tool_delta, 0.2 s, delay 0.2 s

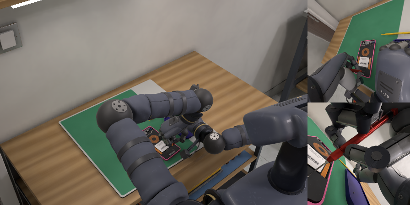R 108 960 1012, -26 64 73, -52 -72 45, 0, tips 35 65 102, 21 42 64, 5 40 64, -10 38 59, -22 38 55. L 92 948 862, 15 99 -6, 99 -15 -4, 0, tips 18 -36 106, 19 -56 107, 7 -45 63, -10 -43 56, -22 -42 51. Base. Camera 1796, 2 66 75, 100 -2 0

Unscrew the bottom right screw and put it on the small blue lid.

R500500501t500500500i500500501m500500500r500500500l500500500 L500501502499504479500t501493496i501505497m500500500r500500500l500500500
